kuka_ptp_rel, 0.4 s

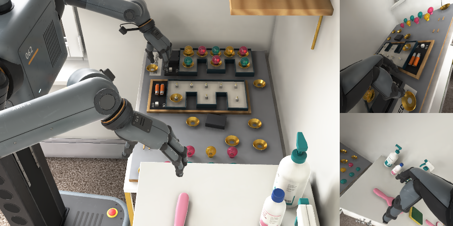R joints 72 111 -58 131 -92 61 -135, 450 -241 1162, -1 -1 -100, 100 1 -1, 96, tips 17 -13 122, 29 106 123, 6 107 125, -18 107 121. L joints -46 54 16 123 74 -44 -31, 329 440 857, 0 0 -100, -90 44 0, 30, tips 17 -14 124, 26 -78 125, 6 -44 75, -13 -40 66. Torso joints 727. Camera 586 -766 1850, -13 68 -72, 99 15 -3

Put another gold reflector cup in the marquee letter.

R: PTP_REL {A1 -0.04, A2 -0.08, A3 -0.04, A4 -0.11, A5 -0.03, A6 -0.02, A7 -0.05}
L: PTP_REL {A1 -2.21, A2 -1.62, A3 3.32, A4 -5.37, A5 6.75, A6 0.34, A7 -8.76}
L: GRIP(30.6)
